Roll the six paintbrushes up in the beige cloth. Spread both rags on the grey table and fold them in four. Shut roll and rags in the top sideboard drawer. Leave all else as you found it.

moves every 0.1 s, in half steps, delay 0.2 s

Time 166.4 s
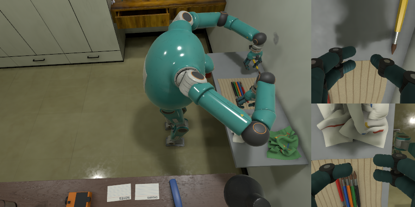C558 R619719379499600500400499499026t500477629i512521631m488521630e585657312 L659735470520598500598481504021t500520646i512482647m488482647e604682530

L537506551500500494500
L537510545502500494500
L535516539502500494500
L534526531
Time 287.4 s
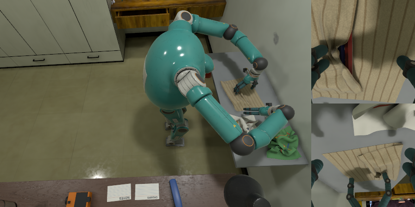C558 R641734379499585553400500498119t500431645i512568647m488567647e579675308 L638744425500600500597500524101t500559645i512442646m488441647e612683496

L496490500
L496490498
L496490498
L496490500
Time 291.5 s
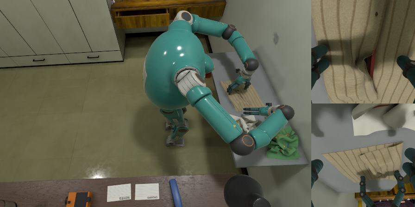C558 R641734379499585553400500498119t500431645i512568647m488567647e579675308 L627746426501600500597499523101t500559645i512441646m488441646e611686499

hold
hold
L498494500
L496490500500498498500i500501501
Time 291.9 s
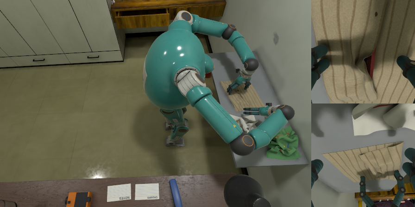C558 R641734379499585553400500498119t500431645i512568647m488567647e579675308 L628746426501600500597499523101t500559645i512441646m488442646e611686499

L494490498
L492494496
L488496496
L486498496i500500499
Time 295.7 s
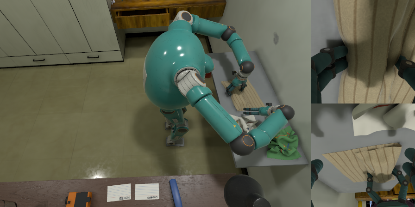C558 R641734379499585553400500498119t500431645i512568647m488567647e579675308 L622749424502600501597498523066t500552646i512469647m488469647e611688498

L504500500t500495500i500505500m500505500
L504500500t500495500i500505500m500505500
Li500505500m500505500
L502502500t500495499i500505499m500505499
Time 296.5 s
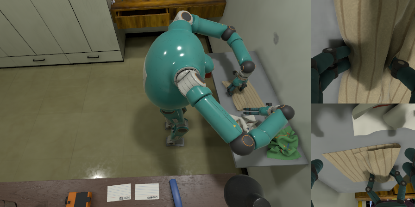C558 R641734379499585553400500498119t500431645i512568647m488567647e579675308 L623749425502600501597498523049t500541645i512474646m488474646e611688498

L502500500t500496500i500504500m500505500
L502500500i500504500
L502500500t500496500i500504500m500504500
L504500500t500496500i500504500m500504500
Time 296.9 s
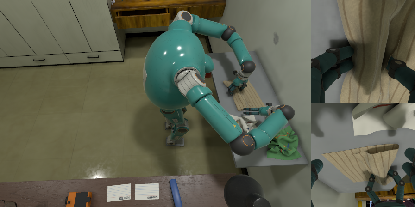C558 R641734379499585553400500498119t500431645i512568647m488567647e579675308 L624749425502600501597498524039t500535645i512479646m488479646e611688498

Lt500498500
Lt500498500
hold
Lm500503499
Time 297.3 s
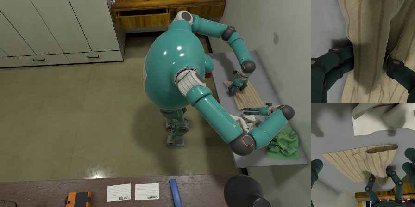C558 R641734379499585553400500498119t500431645i512568647m488567647e579675308 L624749425502600501597498524034t500533645i512482646m488481647e611688498

Li500502500
Lt500497500
hold
hold
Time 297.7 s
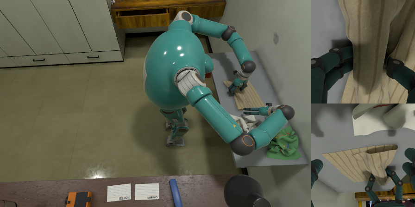C558 R641734379499585553400500498119t500431645i512568647m488567647e579675308 L624749425502600501597498523034t500533645i512483646m488482646e611688498

Li500503500
Li500503499
Lm500503500
hold
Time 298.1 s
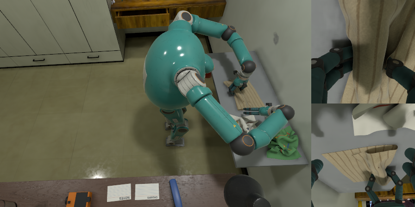C558 R641734379499585553400500498119t500431645i512568647m488567647e579675308 L624749425502600501597498523033t500532645i512483647m488482646e611688498

hold
Lm500503499
hold
hold
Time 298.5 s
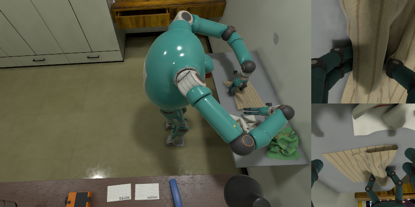C558 R641734379499585553400500498119t500431645i512568647m488567647e579675308 L624749425502600501597498523032t500532645i512484646m488483647e611688498

Lt500497500
hold
hold
Li500503500
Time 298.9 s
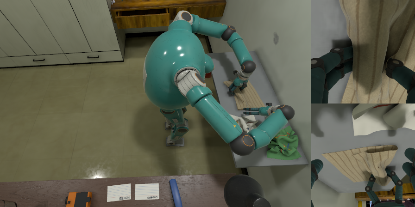C558 R641734379499585553400500498119t500431645i512568647m488567647e579675308 L624749425502600501597498523031t500532645i512484646m488483646e611688498

hold
Lt500498500i500502500
Lm500502500
L500502500t500499500
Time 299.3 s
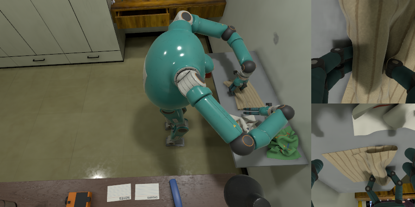C558 R641734379499585553400500498119t500431645i512568647m488567647e579675308 L624749425502600501597498523031t500532645i512484647m488484646e611688498

Lm500501500
hold
hold
hold
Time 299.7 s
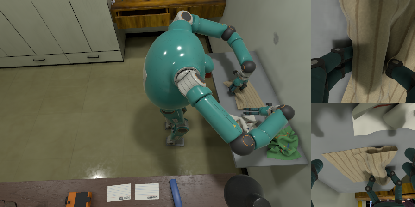C558 R641734379499585553400500498119t500431645i512568647m488567647e579675308 L624749425502600501597498524031t500532646i512484647m488484647e611688498

Li500501500
hold
hold
hold
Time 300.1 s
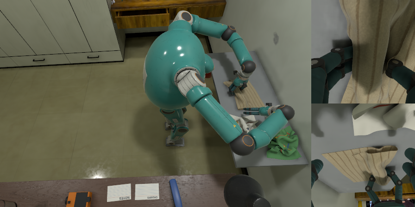C558 R641734379499585553400500498119t500431645i512568647m488567647e579675308 L624749425502600501597498523031t500532646i512484647m488484647e611688498

hold
hold
L498498500498500504500
L498496500496500510500
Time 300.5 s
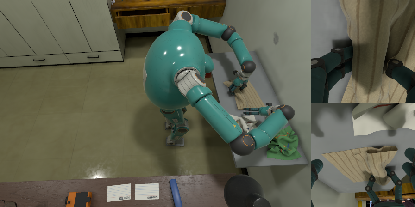C558 R641734379499585553400500498119t500431645i512568647m488567647e579675308 L624749425502600501597498523031t500532646i512484647m488484647e611688498

L498496500496500512500
L498496500498500510500
L496496500498502510500
L496496498496502512500
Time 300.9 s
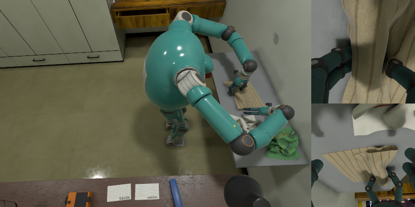C558 R641734379499585553400500498119t500431645i512568647m488567647e579675308 L624748425496600499597504524031t500532646i512484647m488484647e611688499

L498496498496500514500
L498496500496500512500
L498494500496500512500
L496494500498500514500
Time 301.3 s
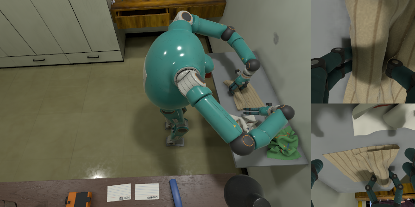C558 R641734379499585553400500498119t500431645i512568647m488567647e579675308 L623747424487599497596513523030t500532646i512485647m488484647e610689499

L496496498498500514500
L498496498496500514500
L498496500496500514500
L496496500496500514500
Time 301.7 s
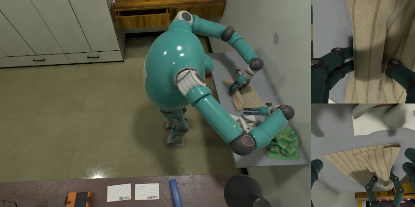C558 R641734379499585553400500498119t500431645i512568647m488567647e579675308 L622746424478597494595523522030t500531646i512485647m488484647e610689499

L496496498498500514500
L498498498498500516500
L498496500496502516500
L498498500496502514500
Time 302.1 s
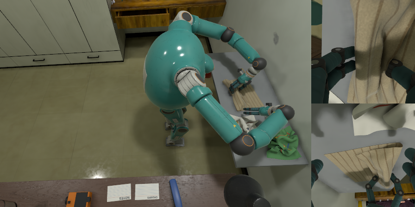C558 R641734379499585553400500498119t500431645i512568647m488567647e579675308 L621745424467594492592534522030t500531646i512485647m488484646e610690498

L498498500496500514500
L496498500496500516500
L498498500496500516500
L498498498498500514500
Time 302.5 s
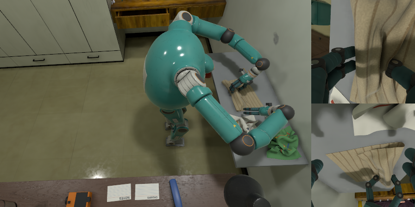C558 R641734379499585553400500498119t500431645i512568647m488567647e579675308 L620744424457589489587545520030t500531646i512485647m488484646e610691496

L498498500498500514500m500501500
L498498500496500514500i500501500
L498500500496500514500
L498498500498500514500
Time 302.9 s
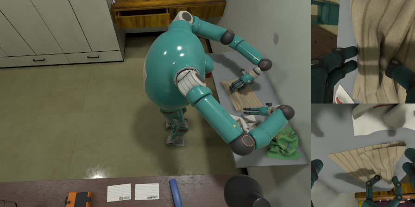C558 R641734379499585553400500498119t500431645i512568647m488567647e579675308 L620744424447584487581555519029t500531645i512485647m488485646e609692494

L498498500498500514500
L498498498496500514500
L498500498496500514500
L498500500498500512500
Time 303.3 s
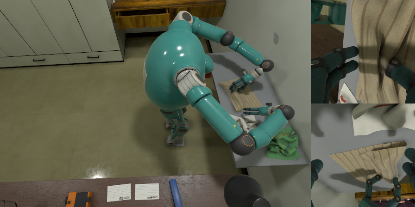C558 R641734379499585553400500498119t500431645i512568647m488567647e579675308 L619743424438577485575564518028t500531646i512485647m488485646e609693491

L498500500498502512500
L498498500496502512500t500493500i500491500m500491500
L500498500498500512500t500492500
L500500500
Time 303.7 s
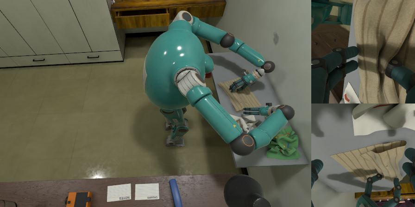C558 R641734379499585553400500498119t500431645i512568647m488567647e579675308 L618743423431570483568571516028t500531646i512485647m488485646e608694488

Lt500496500
L500500500t500499500
Lt500501500
Lt500502500
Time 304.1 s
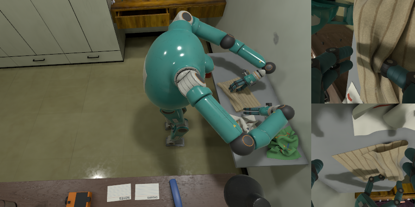C558 R641734379499585553400500498119t500431645i512568647m488567647e579675308 L618742423427566483564575515029t500523646i512477647m488477646e608694486

hold
hold
Lt500501500
Rt500506500i500495500m500495500
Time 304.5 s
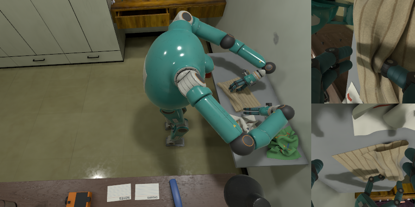C558 R641734379499585553400500498119t500431645i512568647m488567647e579675308 L618742423427566483564575515030t500524645i512477647m488476646e608694486

R502496500t500513500i500488500m500488500 L504498502502498494500
R504490500t500512500i500489500m500488500 L510496504502498488500
R506488500t500508500i500489500m500488500 L512494504502498486500
R506488500t500505500i500489500m500488500 L512496504504498484500
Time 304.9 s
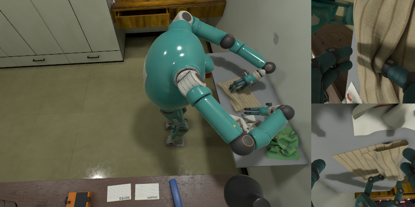C558 R642734379499585553400500498107t500437645i512562647m488562647e579675308 L619742424428568483566574516031t500525645i512477647m488476646e608693487

R506488500t500504500i500489500m500488500 L512496506504498484500
R508488502t500505500i500489500m500488500 L512494506504498484500
R508490504496498500500t500507500i500488500m500488500 L512494506504496484500t500499500
R510492506494494498500t500509500i500488500m500488500 L510492506504496484500
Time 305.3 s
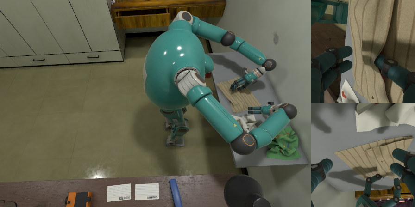C558 R643731379499585553400500498084t500446645i512548647m488547647e580674309 L621741425437576484573565519031t500525645i512477647m488476646e609691491

R510496510492492498500t500509500i500488500m500488500 L508492508506496484500
R512498512490490498500t500509500i500488500m500488500 L506490508504496486500
R514500514488488498500t500509500i500489500m500494500 L506490510504496486500
R516502518486486498500t500512500i500494500m500495500 L506488510504496486500
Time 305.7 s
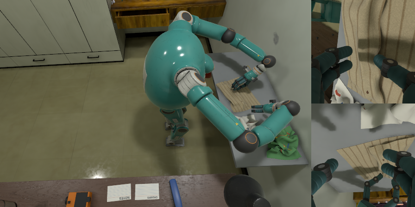C558 R645729380498587550400501495061t500455645i512535647m488533647e583673311 L624740426447584485580555523030t500524645i512477647m488476646e610689495

R514502518486486498500t500512500i500495500m500496500 L506488510504496486500
R516502518486486498500t500512500 L506488510504496486500
R514502518486484498500t500504499i500494499m500494499 L506490510506496486500
R516502518484484496500t500503500i500499500m500499500 L504490510506496486500
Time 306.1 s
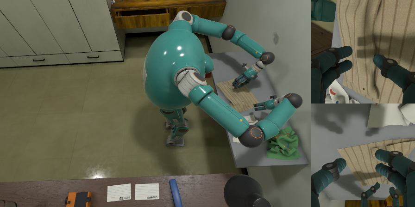C558 R648729383495591541401501485039t500468646i512525647m488525647e590673316 L626738428457589486585545527030t500524645i512477647m488476646e611687500

R516502518484486496500t500506499i500496499m500496499 L504488510504496486500
R514502518486486498500t500502500i500502500m500502500 L506490510504496486500
R514504520486486498500 L508492512504496486500
R514506520486490496500 L508494516504496488500
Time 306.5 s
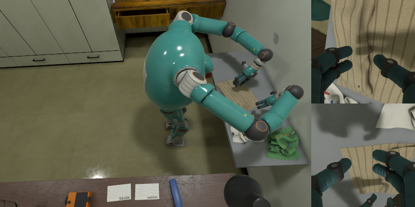C558 R651730387493595529404501473029t500475645i512521646m488522646e597673323 L627736430467594489589535531030t500524645i512477647m488476646e611684504

R512506520486492496500 L512496522504498488500
R510506520488496496500 L514500524506498488500
R510508522490498496500 L514504526506498488500
R508510522490498496500 L516508530504500488500
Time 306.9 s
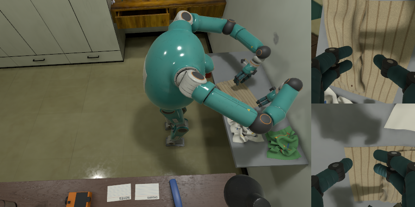C558 R654731391493598518406500465030t500476645i512523646m488523646e602672330 L629734434477597491591525534030t500524645i512477647m488476646e611682508

R508510522490500496500 L515508532504500488500
R508510520492500496500 L515508532504500488500
R508510520492500498500 L516508528504500488500
R506508520492500498500 L516506526504500490500
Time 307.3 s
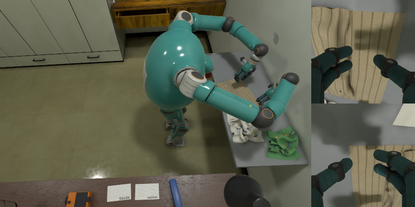C558 R656733396496599511407500464030t500476645i512523646m488523646e606672336 L633735441486599495592515536030t500524645i512477647m488476646e611681513

R506508520492500496500 L516506526504500490500
R506508518492500496500 L514506526504500490500
R506508516492500498500 L512506526504500490500
R506506514492500498500 L512506524504500492500
